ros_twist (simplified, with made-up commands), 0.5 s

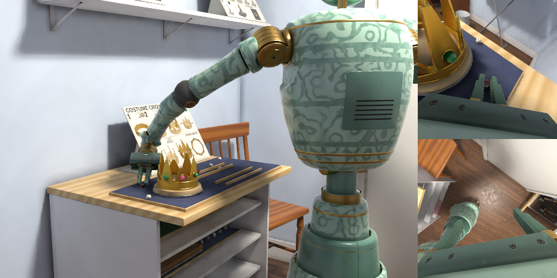R 351 -447 370, 0 0 -100, 0 -100 0, 110. L 222 634 31, -78 20 -60, 25 97 0, 14. Base. Camera -1296 724 438, 96 -21 -17, -21 -98 0

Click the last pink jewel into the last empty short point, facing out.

right_twist: {linear: {x: 0.000, y: 0.000, z: 0.000}, angular: {x: 0.00, y: 0.00, z: 0.00}}
right_gripper: {position: 0.110}
left_twist: {linear: {x: 0.018, y: 0.001, z: 0.090}, angular: {x: -0.58, y: -0.18, z: -0.22}}
left_gripper: {position: 0.000}
cmd_vel: {linear: {x: 0.000, y: 0.000}, angular: {z: 0.000}}
